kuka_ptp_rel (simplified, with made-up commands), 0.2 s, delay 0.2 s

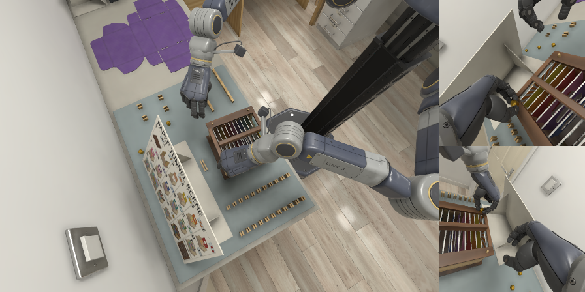R joints 39 97 -93 72 112 -45 -19, 628 -111 238, 11 12 -99, 68 72 16, 28, tips 15 26 125, 24 68 126, 7 68 125, -10 40 66, -21 39 60. L joints 29 86 -89 78 64 -57 35, 622 78 170, 4 1 -100, -94 35 -4, 8, tips 15 -34 124, 23 -57 125, 5 -57 124, -10 -43 56, -22 -42 51. Torso joints 570. Base. Camera 726 207 813, -14 -30 -94, -88 47 -1

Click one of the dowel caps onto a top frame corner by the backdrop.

R: PTP_REL {A1 0.22, A2 0.25, A3 0.07, A4 0.38, A5 0.01, A6 0.01, A7 0.24}
R: GRIP(28.3)
L: PTP_REL {A1 0.32, A2 0.51, A3 0.25, A4 0.80, A5 0.00, A6 -0.15, A7 0.45}
L: GRIP(9.1)
L: SET_thumb({thumb_x -1.5, thumb_y 18.4, thumb_z 6.1})
L: SET_index({index_x 1.6, index_y -9.9, index_z 2.8})
L: SET_middle({middle_x -1.3, middle_y -8.5, middle_z 3.1})
SET_torso({t1 -1.0})
